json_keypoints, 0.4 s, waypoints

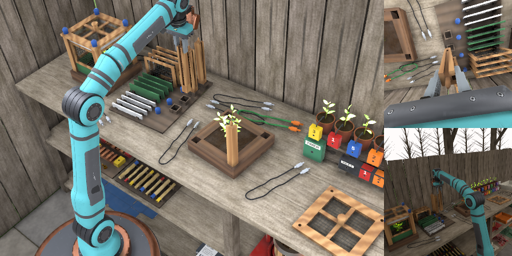R 714 10 1159, 0 0 -100, -8 100 0, 30. Base. Camera -479 -1197 2298, 51 52 -69, 65 -76 -9
{"arm": {"points": [714.3, 10.1, 1278.8, 716.4, -15.0, 1158.9, 712.5, 34.4, 1158.7]}, "base": [0.0, 0.0, 0.000]}

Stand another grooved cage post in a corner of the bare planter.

{"arm": {"points": [735.0, -147.8, 1302.3, 734.7, -166.6, 1182.4, 735.2, -129.0, 1182.3]}, "base": [-0.2, -0.1, 0.000]}
